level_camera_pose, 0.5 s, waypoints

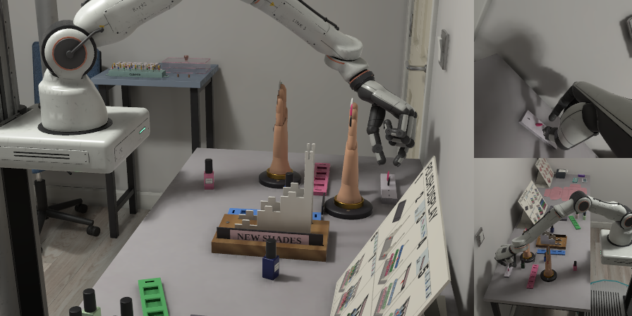R 381 549 1556, -8 94 -33, 97 0 -24, 5, tips 22 47 176, 22 85 179, 9 62 105, -14 57 94, -30 56 84. Base. Camera 627, 0 33 94, 100 1 0
R595637639492594467597500476005t500500500i500500500m500500500r500500500l500500500 B500500500

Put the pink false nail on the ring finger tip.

R595645639492594467597500476005m500500499l500500499
